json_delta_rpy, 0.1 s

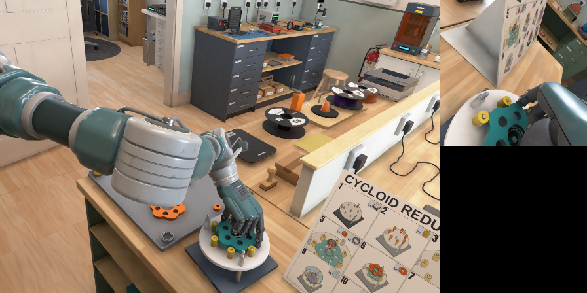R 437 -458 94, -3 -1 -100, 12 -99 1, 60, tips 16 -4 124, 14 97 126, 6 45 63, -10 43 56, -22 42 50. Base. Camera -46 -775 659, 65 56 -51, 70 -70 12

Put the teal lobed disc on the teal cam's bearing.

{"arm": {"position": {"x": 0.4, "y": 0.0, "z": 3.5}, "grip": 0.48, "thumb": {"thumb_x": -0.1, "thumb_y": -17.6, "thumb_z": 0.4}, "index": {"index_x": -1.2, "index_y": 16.8, "index_z": 0.0}}}
